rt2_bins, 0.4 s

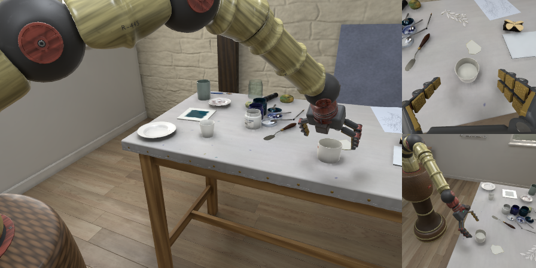R 856 -470 100, 64 -10 -76, -15 -99 1, 132. Camera -60 -502 537, 79 43 -43, 45 -89 -6

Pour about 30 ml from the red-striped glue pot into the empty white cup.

0 135 129 120 128 128 128 50
